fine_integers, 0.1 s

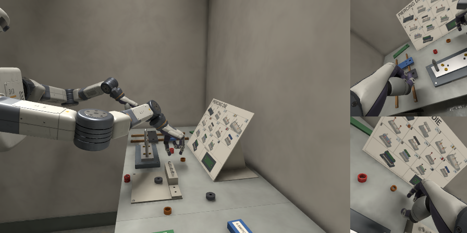R 708 -44 846, 2 0 -100, 99 -12 2, 21, tips 14 22 124, 15 71 126, 6 44 75, -10 40 66, -22 39 60. L 566 281 928, 3 -7 -100, -100 -1 -3, 0, tips 35 -65 102, 21 -42 64, 5 -40 64, -10 -38 58, -22 -38 55. Base. Camera 431 -903 1209, 30 93 -22, 95 -31 0
70785,-4362,84598,23447,20681,160,2075,1449,2188,12450,1476,7145,12580,583,4381,7464,-990,4007,6608,-2158,3867,5966,56579,28123,92822,22118,-21845,1057,0,3476,-6496,10185,2064,-4194,6355,547,-4008,6411,-977,-3776,5850,-2189,-3774,5464,0,0,0

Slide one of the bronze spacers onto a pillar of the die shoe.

74689,-1249,83199,23510,20374,349,2072,1464,2170,12452,1449,7169,12576,572,4371,7462,-994,4000,6562,-2135,3870,5973,56619,31818,94120,20086,-23851,702,0,3404,-6602,10236,2067,-4191,6364,600,-4034,6435,-980,-3783,5831,-2151,-3769,5532,1,6,1
